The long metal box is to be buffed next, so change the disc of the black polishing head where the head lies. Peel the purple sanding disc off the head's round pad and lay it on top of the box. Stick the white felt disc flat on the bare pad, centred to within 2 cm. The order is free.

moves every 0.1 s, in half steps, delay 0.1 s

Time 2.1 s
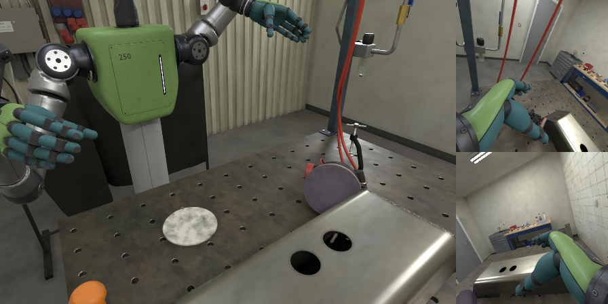C529 R441546348591540513528465411096t515488623i521606624m504606625r487607622l472604602e359607401 L538521454531556423408497461096t515512623i521394624m504394625r487393622l472396602e519485563

hold
L500500500499500502500
L503506499495498506500
L504512497488496516500e506510505
L506522496480494528500e510518511
L507530495472492540500e515528516
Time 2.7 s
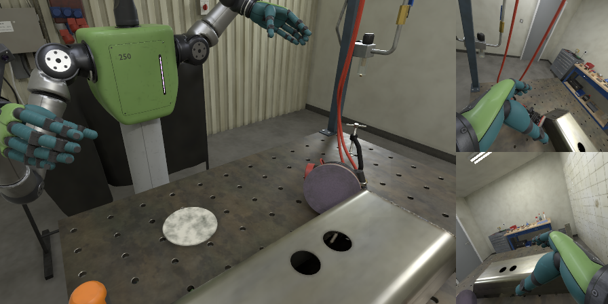C529 R441546348591540513528465411096t515488623i521606624m504606625r487607622l472604602e359607401 L539522453529555421409490460096t515512623i521394624m504394625r487393622l472396602e519486563

L508536493465488550500e519536520
L509540491457482562500e521544521
L507544490452478572500e525554523
L504548487447472583500e526562524
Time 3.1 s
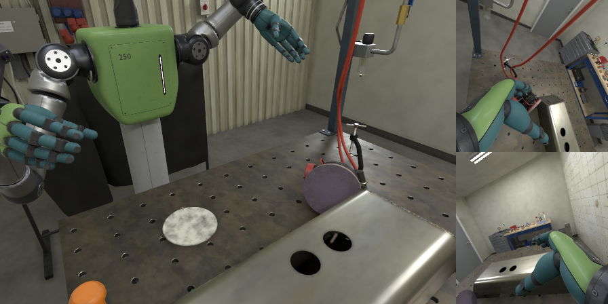C529 R441546348591540513528465411096t515488623i521606624m504606625r487607622l472604602e359607401 L540529451519541411425448460096t515512623i521394624m504394625r487393622l472396602e523493567

L504548482444466593500e526568524
L505546480442462603500e525576523
L505542480442458612500e525584523
L506538478443454619500e523590517
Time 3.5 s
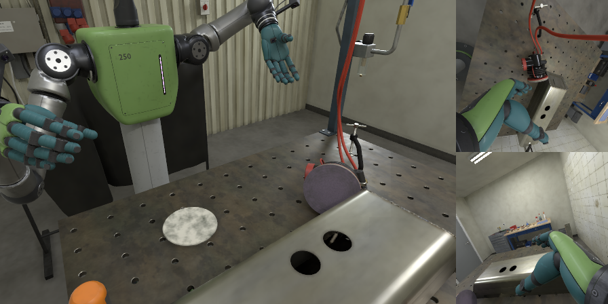C529 R441546348591540513528465411096t515488623i521606624m504606625r487607622l472604602e359607401 L542539447526512404499401487096t515512623i521394624m504394625r487393622l472396602e530512573

L507536477447452625500e520592514
L510534474451454632500e517596510
L515534474452454637500e513600504
L519534474454456638500
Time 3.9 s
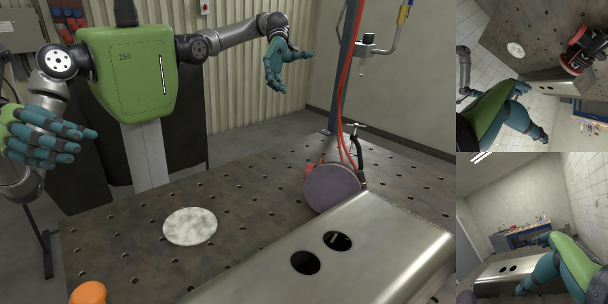C529 R441546348591540513528465411096t515488623i521606624m504606625r487607622l472604602e359607401 L545547443550513414576445536096t515512623i521394624m504394625r487393622l472396602e534532575

L523534475457458637500e506600496
L526536477461464632500
L528536478465468625500
L530542479467470620500
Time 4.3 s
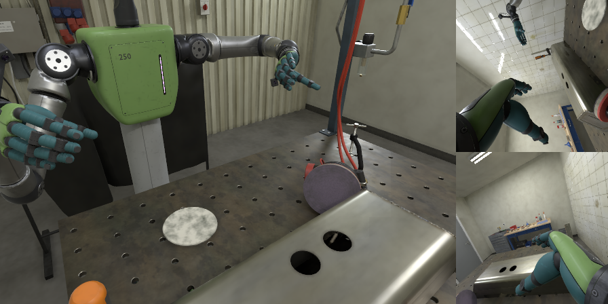C529 R441546348591540513528465411096t515488623i521606624m504606625r487607622l472604602e359607401 L551556438548540422566542562096t515512623i521394624m504394625r487393622l472396602e534552573

L529544481469474612500
L527546484472476600500e491570482
L524546487477480586500e492554485
L520542490480482575500
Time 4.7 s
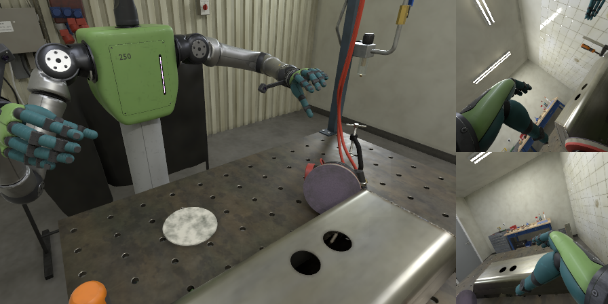C529 R441546348591540513528465411096t515488623i521606624m504606625r487607622l472604602e359607401 L557567435526552419499584554096t515512623i521394624m504394625r487393622l472396602e533567570

L516538490484484561500
L512530493487488547500e494530488
L509522495491492533500
L504514497496496518500
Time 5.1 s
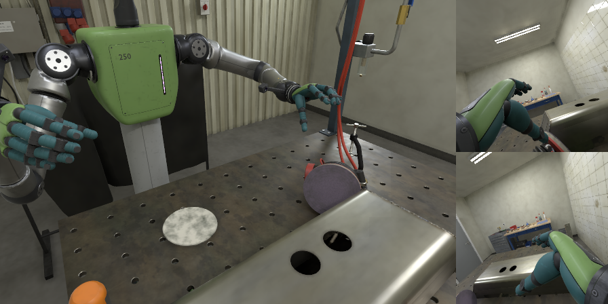C529 R441546348591540513528465411096t515488623i521606624m504606625r487607622l472604602e359607401 L559574433513550414461582542096t515512623i521394624m504394625r487393622l472396602e532573567

L501504498497498505500
hold
hold
hold
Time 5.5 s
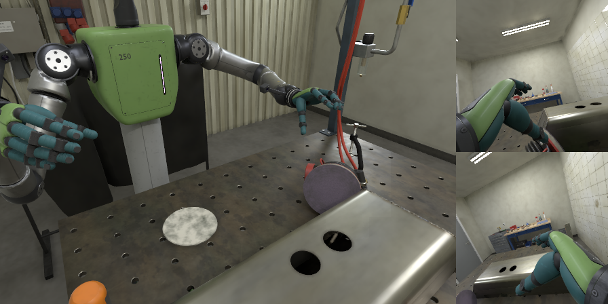C529 R441546348591540513528465411096t515488623i521606624m504606625r487607622l472604602e359607401 L560575432511549413453580539096t515512623i521394624m504394625r487393622l472396602e531575567

Lt500501500i500498500
Lt500507497i500492496m500495498r500498499
Lt498514492i500486492m500487492r500491495l499495497
Lt500520488i500480487m500484489r500488492l499491494
Lt500517487i500481485m500485488r500480486l498484486
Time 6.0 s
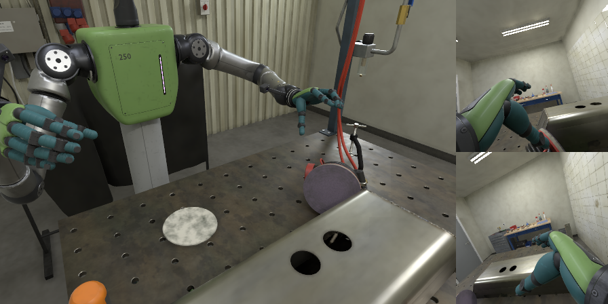C529 R441546348591540513528465411096t515488623i521606624m504606625r487607622l472604602e359607401 L560575432511549413454580539096t514522618i521387621m504385621r487388619l471393601e531575567

Lt501511490i500489490r500485489l498484485
Li500494494m500492494r500491492
Lm500495496r500496496l499494493
Ll500497496
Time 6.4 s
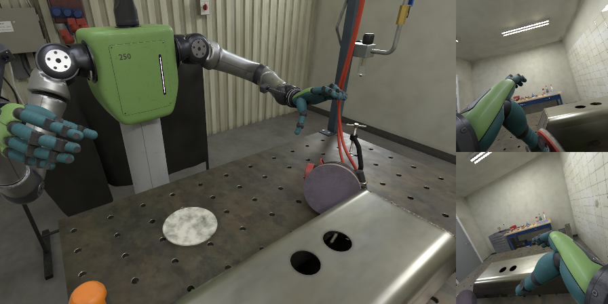C529 R441546348591540513528465411096t515488623i521606624m504606625r487607622l472604602e359607401 L560575432511549413454580539096t515536607i521371608m504372610r487371606l470377586e531575567

Li500500499
Ri501500500r500492501l500499501
Ri502500500m501500500r500462496l502480507
Rm502500500r502437471l505448498
Rm502500500r502447450l507438471
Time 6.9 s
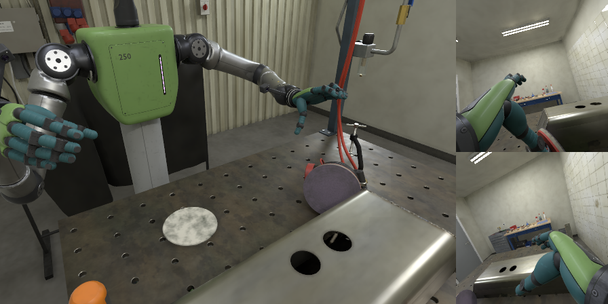C529 R441546348591540513528465411096t515488623i522605624m504606625r487593623l472599605e359607401 L560575432511549413454580539096t515536606i521370607m504370608r487369605l470376585e531575567

Ri501500500r502474451l505459452
Rr501496473
Rl500500485
Rl501500498
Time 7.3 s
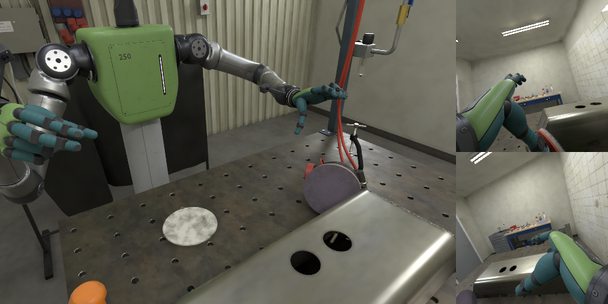C529 R441546348591540513528465411096t515488623i524605624m506606625r490540568l478539563e359607401 L560575432511549413454580539096t515536606i521370607m504370608r487369604l470376585e531575567

R518512513502500501500t500505501i500491501m500494500r500500499l500500497 L500506496507496503500
R547532536504502500500t500511501i500486501m500489500 L504514487519488507500
R571548551507504499500t500512501i500486500m500488500 L512518484527482508500
R575552556509504500500t500513500i500489500m500488500 L514522485530480507500
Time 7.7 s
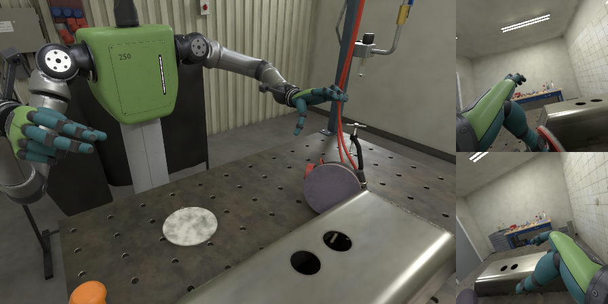C529 R448551353591540513527467410085t515496624i524594626m506598625r490540566l478539560e363611406 L561577431514556419449575542096t515536606i521370607m504370608r487369604l470376585e537565564

R576552559509504500500t500512500i500488500m500488500 L512524484531480508500
R575552556507504499500t500513500i500487500m500488500 L511524481531480508500
R575552556507504499500t500513500i500488500m500488500 L511524481531480510500
R575552556509504500500t500511500i500488500m500488500e542526556 L511522481531480510500
